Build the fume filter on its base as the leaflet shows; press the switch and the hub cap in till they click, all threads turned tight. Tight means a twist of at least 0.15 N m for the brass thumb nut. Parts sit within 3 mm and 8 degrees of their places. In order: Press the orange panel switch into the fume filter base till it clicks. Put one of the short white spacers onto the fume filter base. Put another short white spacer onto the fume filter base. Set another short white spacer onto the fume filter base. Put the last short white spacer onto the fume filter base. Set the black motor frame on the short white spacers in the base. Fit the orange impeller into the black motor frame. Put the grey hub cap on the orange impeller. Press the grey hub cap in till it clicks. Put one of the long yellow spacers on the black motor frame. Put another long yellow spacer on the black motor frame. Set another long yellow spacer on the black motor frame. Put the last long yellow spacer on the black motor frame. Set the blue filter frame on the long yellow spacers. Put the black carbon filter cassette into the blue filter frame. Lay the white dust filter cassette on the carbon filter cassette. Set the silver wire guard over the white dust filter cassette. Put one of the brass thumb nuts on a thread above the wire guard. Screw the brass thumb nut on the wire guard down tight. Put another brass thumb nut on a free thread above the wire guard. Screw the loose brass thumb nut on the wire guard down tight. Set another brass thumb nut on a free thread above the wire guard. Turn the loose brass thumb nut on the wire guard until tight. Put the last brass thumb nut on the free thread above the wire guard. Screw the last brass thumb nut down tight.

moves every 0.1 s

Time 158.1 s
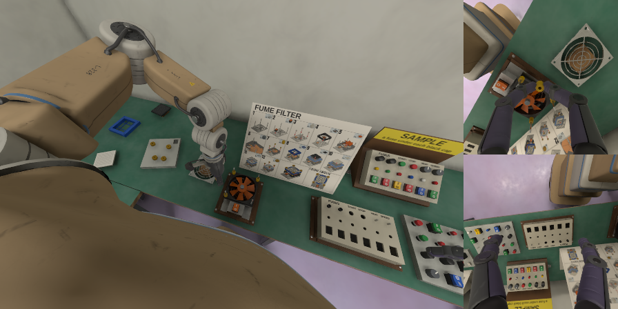C554 R609582245500600500412500547126t500426646i500574647e626502196 L489629314499600501464499593007t500511646i500487647e446534340 E528555

L557488466e569488483
L553489469e560485480
L547492472e552491476
L539496476
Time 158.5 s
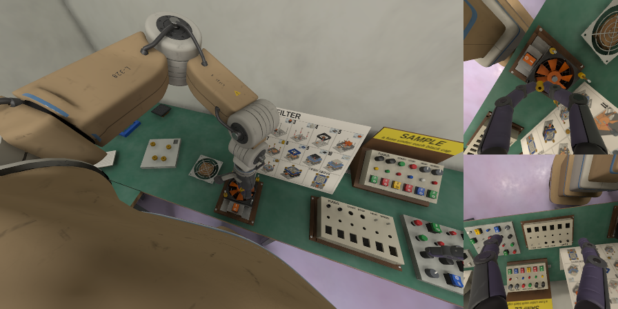C554 R609583246500600500412500547126t500426646i500574647e626502196 L510626302499600501464499593007t500511646i500487647e472531332 E528555

L529499482
L519504488
L512507492
L505508496
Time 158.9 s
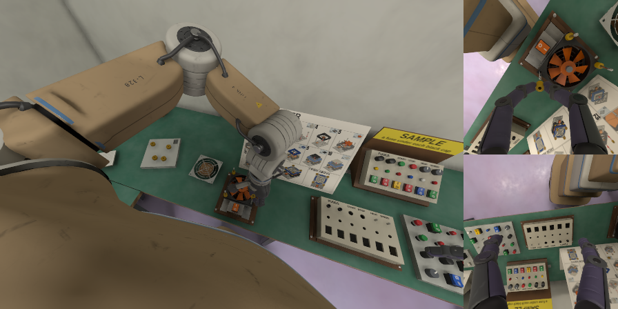C554 R609582246500600500412500547126t500426646i500574647e626502196 L518628297499600500464500593007t500511646i500487647e481533326 E528555

L501507498
hold
hold
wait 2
L498499500
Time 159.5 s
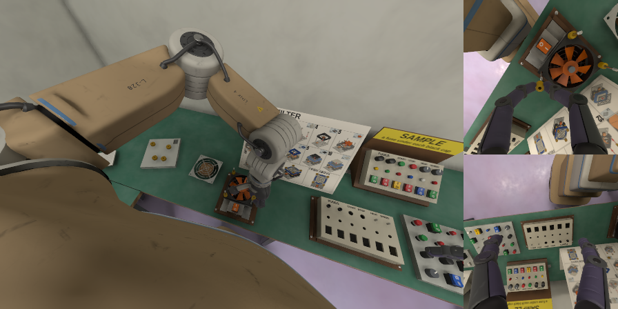C554 R609582246500600500412500547126t500426646i500574647e626502196 L518629297500600500464500593007t500511646i500487647e482534326 E528555

L497499501
hold
hold
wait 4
L498500500
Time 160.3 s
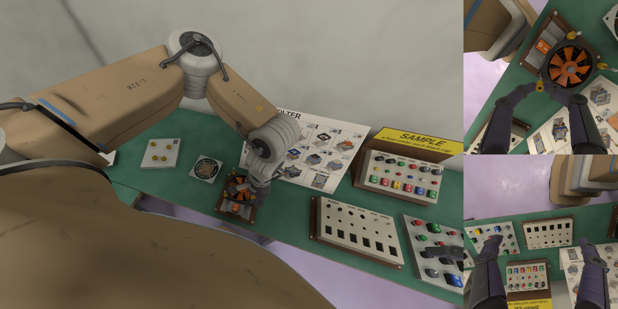C554 R609582246500600500412500547126t500426646i500574647e626502196 L518629297500600500464500593007t500511646i500487647e481534326 E528555

L498503500
L498504500
L498504499
L498504499
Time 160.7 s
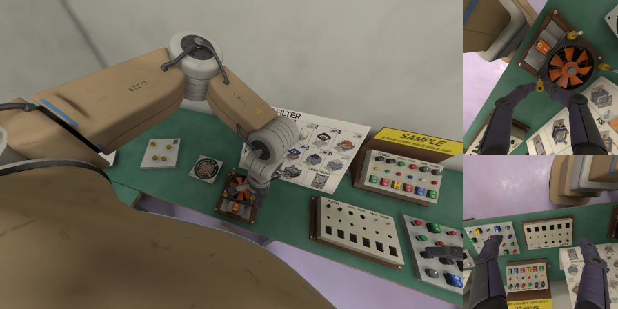C554 R609582246500600500412500547126t500426646i500574647e626502196 L518631297500600500464500593007t500511646i500487647e481536326 E528555

L498504499
L499504500
L499504500
L499504500
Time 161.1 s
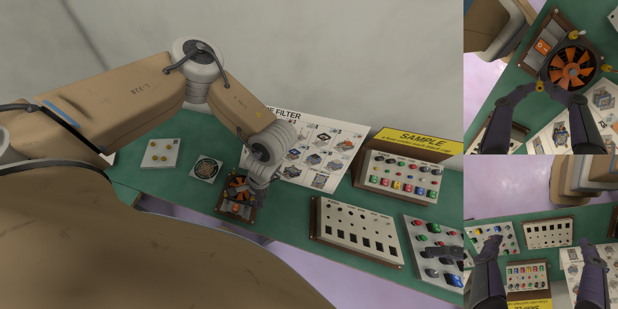C554 R609582246500600500412500547126t500426646i500574647e626502196 L518634298500600500464500593007t500511646i500487647e481537326 E528555

L499504499
L498503499
hold
hold
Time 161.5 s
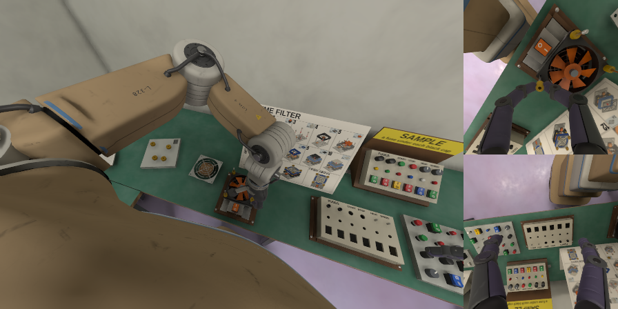C554 R609582246500600500412500547126t500426646i500574647e626502196 L518635297500600500464500593007t500511646i500487647e481538326 E528555

hold
L499510500
L499521500t500492497i500513495
L499523499t500497499i500505499
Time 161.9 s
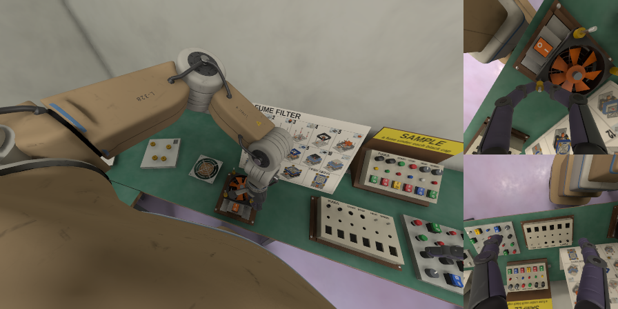C554 R609582246500600500412500547126t500426646i500574647e626502196 L518641298500600500464500593008t500511646i500487647e482542325 E528555

L499518499t500501500i500499500
L498510500t500503500i500497500
L498503500t500505499i500495499
Lt500508499i500494499
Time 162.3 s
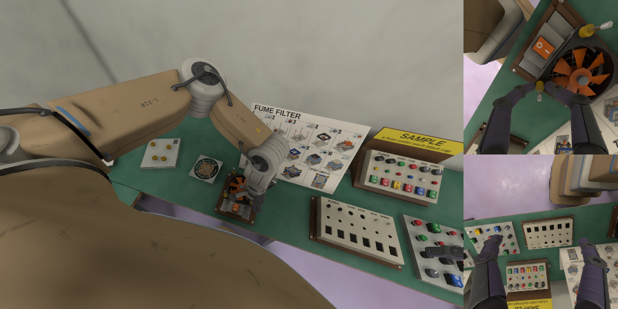C554 R609582246500600500412500547126t500426646i500574647e626502196 L518645298500600500464500593014t500514646i500484647e482545324 E528555

L499499499t500506500i500497500
L499498499t500503500
L498494500
L497488500t500506500i500494500
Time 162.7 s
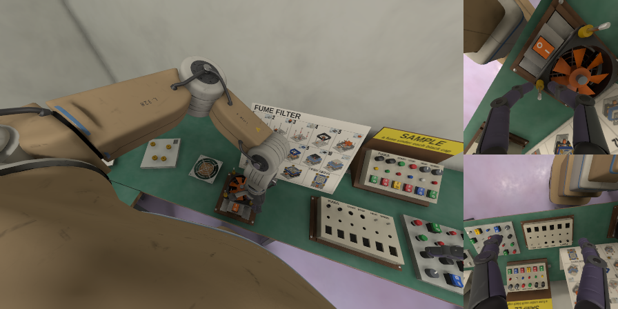C554 R609583246500600500412500547126t500426646i500574647e626502196 L517643298500600500464500593023t500520646i500480647e482545325 E528555

L494481502t500518500i500482500
L490477504t500529500i500471500
L483476508t500535500i500465500e485480512
L477479510t500536500i500462499e480481514
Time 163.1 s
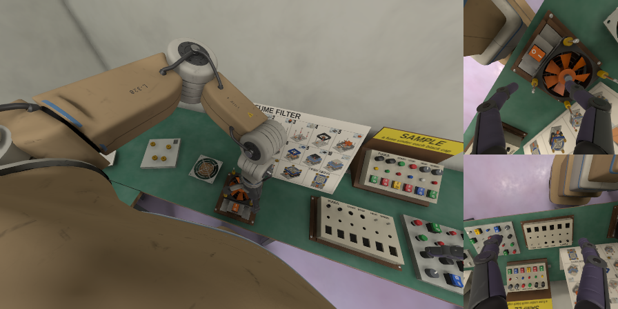C554 R609582246500600500412500547126t500426646i500574647e626502196 L513635300500600501464500593092t500556647i500447648e478539328 E528555

L475483511t500523500i500473499e479484513
L476486510t500511499
L482491507t500504499
L488495505
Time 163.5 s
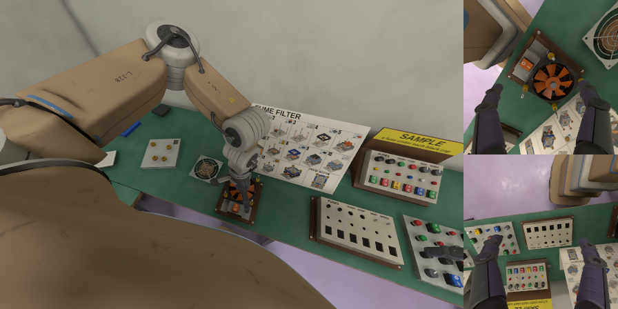C554 R609583246500600500412500547126t500426646i500574647e626502196 L505630304500600500464500593126t500574646i500426647e470534333 E528555

L494497502
hold
hold
hold
B499503499
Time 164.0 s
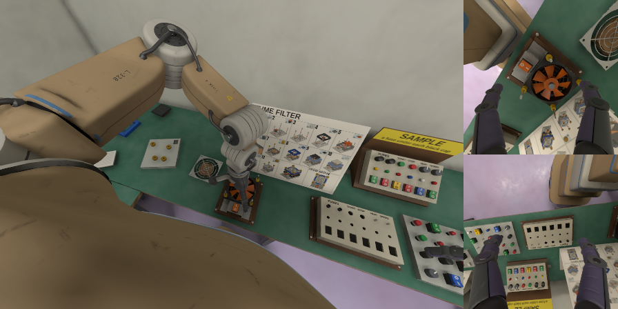C554 R609583246500600500412500547126t500426646i500574647e626502196 L504630304500600500464500593126t500575646i500426647e469533333 E528555

B497511495
B494523490
B491535484
B489546479
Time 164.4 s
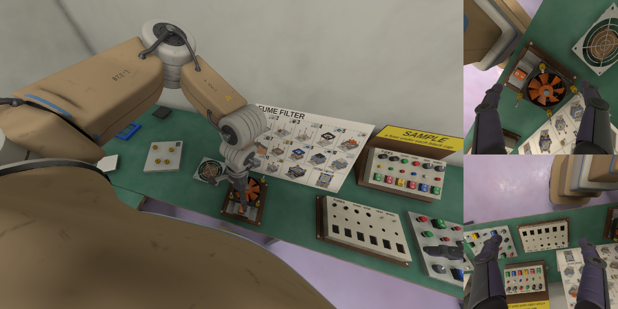C554 R608583246500600500412499547126t500426646i500574647e624502197 L502630304499600500464499593126t500575646i500426647e466533334 E528555

B487553476
B486559473
B486561473
B486561473
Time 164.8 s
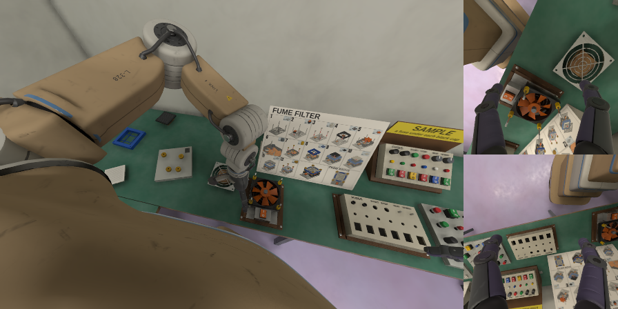C554 R609583246500600500412500547126t500426646i500574647e630502197 L504630304500600500464500593126t500575646i500426647e471533333 E528555

B486556474
B487551476
B490541481
B492532486
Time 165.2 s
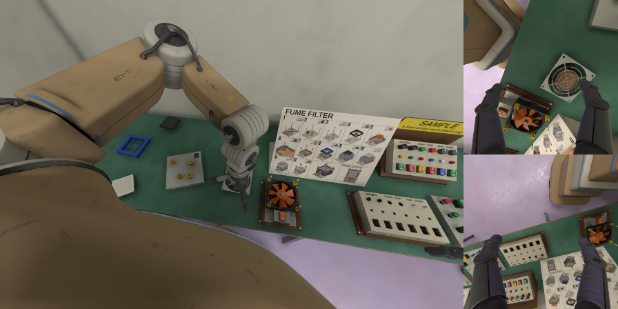C554 R610583246500600500412500547126t500426646i500574647e629503196 L504630304500600500464500593126t500575646i500426647e471533333 E528555

B495519492
hold
L502498498500500500500
hold
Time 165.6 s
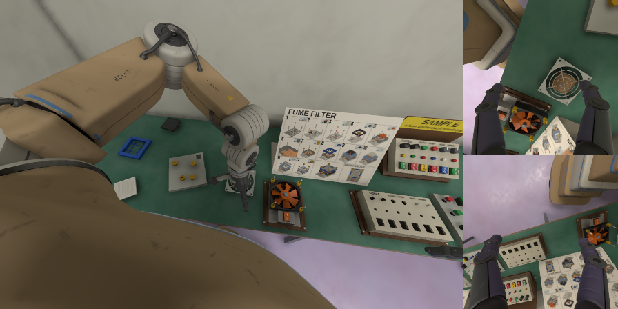C554 R610583246500600500412500548126t500426646i500574647e626503196 L504630304500600500464500593126t500575646i500426647e469533333 E528555

hold
hold
hold
hold
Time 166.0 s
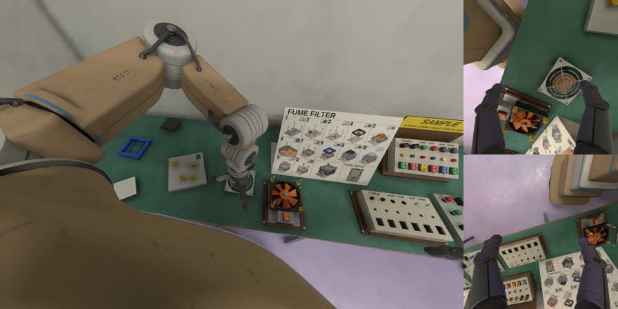C554 R609583246500600500412500547126t500426646i500574647e626502196 L504630304500600500464500593126t500575646i500426647e469533334 E528555

hold
L498494500
L496489501
L490485504500501500500
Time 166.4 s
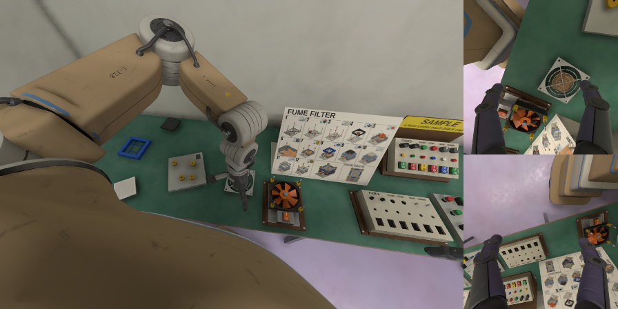C554 R609583246500600500412500547126t500426646i500574647e626502196 L503627305500600500464500593126t500575646i500426647e468532334 E528555

L483484508500502501500
L470488515500504502500
L458494521501506503500
L448500526501507504500
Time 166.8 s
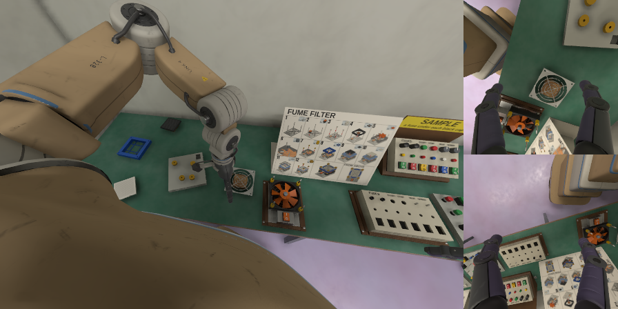C554 R609583246500600500412500547126t500426646i500574647e626502196 L490624312497600501470498595126t500575646i500426647e457528338 E528555

L443504529501507505500e451499508
L440507531501508505500e447498505
L440508531501508505500
L441507530500508505500
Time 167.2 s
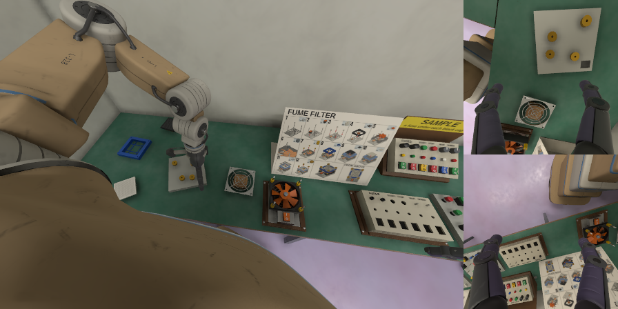C554 R609583246500600500412500547126t500426646i500574647e627503195 L469626323492600502480496598126t500575646i500426647e435528340 E528555

L440508530500508505500
L440508530501508505500
L440508531501508506500
L441507531500508506500
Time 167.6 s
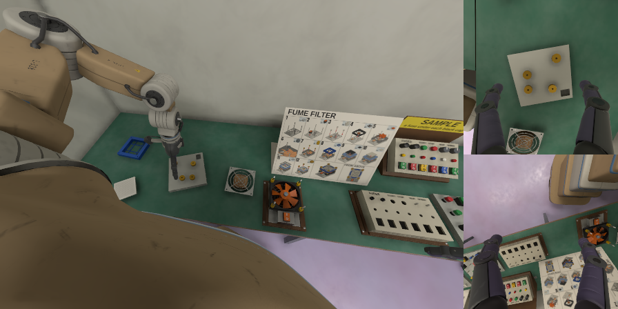C554 R610583246500600500412500547126t500426646i500574647e627503196 L442631338484599503492495600126t500575646i500426647e412530335 E528555

L441507531500508505500
L441508531501508505500
Re500500502 L441508531501508505500e470512482
L441507531500508506500e476511484
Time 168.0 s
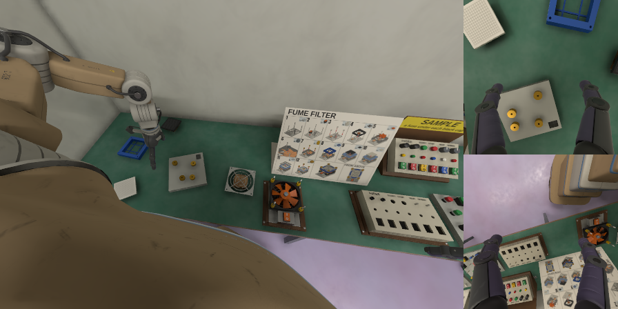C554 R610583246500600500412500547126t500426646i500574647e627503196 L417634351478598505503496600126t500575646i500426647e397533328 E528555

Re500501502 L440507531500508506500e482512486
L441507531500509506500e489511490
L442507531500508505500e493510493
L446507529500508505500
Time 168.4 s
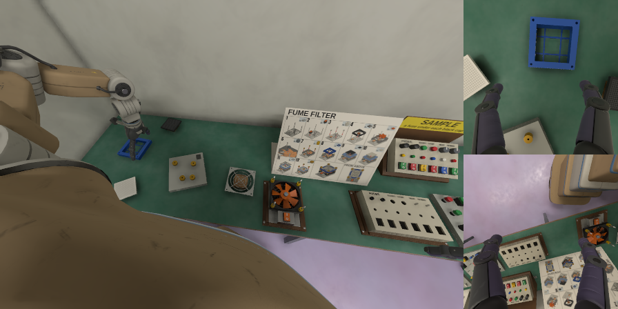C554 R610583246500600500412500547126t500426646i500574647e627503196 L393638363472596506514498599126t500575646i500426647e391538323 E528555

L451508527500507505500
L460509523500506505500
L469510518501505503500
L480512513501504502500
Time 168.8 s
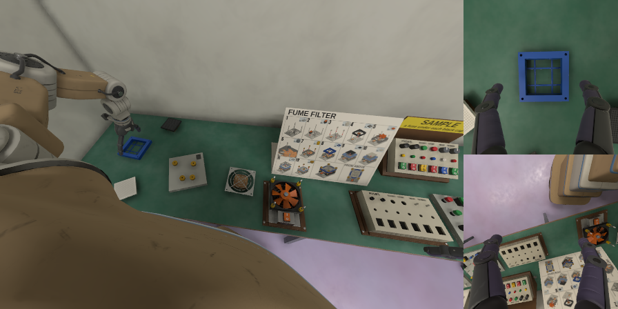C554 R610583246500600500412500547126t500426646i500574647e627503196 L376643372468594507522500598126t500575646i500426647e394542325 E528555

L488512508
L495510504501501501500
L499507501
hold
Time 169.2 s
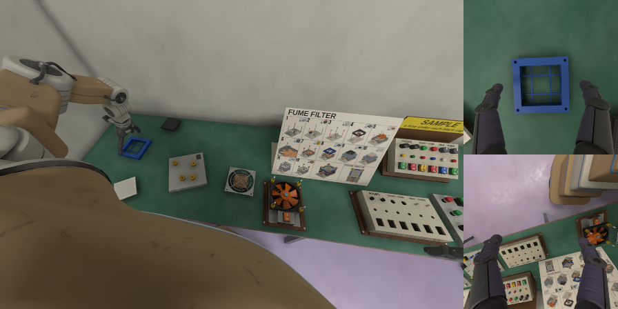C554 R610583246500600500412500547126t500426646i500574647e627503196 L374647374467594508523500597126t500575646i500426647e397545327 E528555

hold
hold
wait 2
L502498498
L503498498
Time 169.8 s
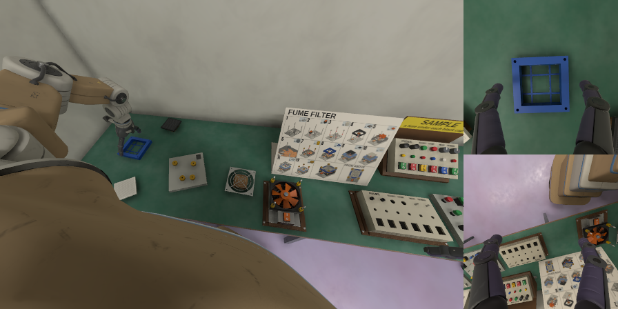C554 R610583246500600500412500547126t500426646i500574647e627503196 L374647374467594508523500597126t500575646i500426647e397545327 E528555

hold
hold
hold
L501506498
L501513498
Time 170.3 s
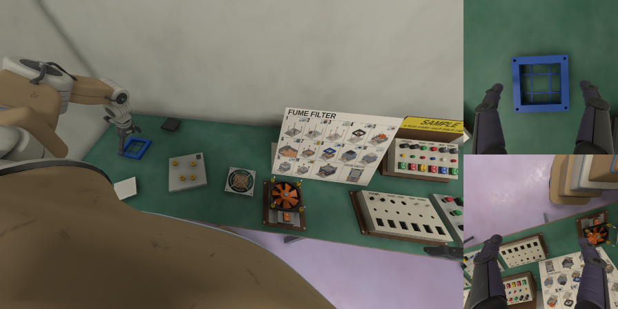C554 R610583246500600500412500547126t500426646i500574647e627503196 L375648374467594508523500597126t500575646i500426647e398546327 E528555

L501516498
L500514498t500494501i500506500
L500511498i500511500
L500507498t500495500
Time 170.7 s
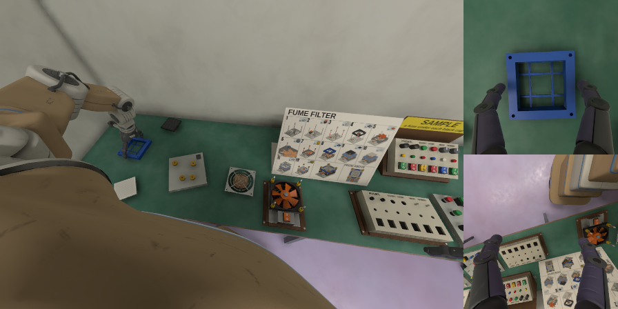C554 R610583246500600500412500547126t500426646i500574647e627503196 L375655373467594508523500597121t500570647i500433647e401551328 E528555

L501503499t500497499i500503499
Lt500498501i500505501
Lt500488504i500520504
Lt500479505i500535503
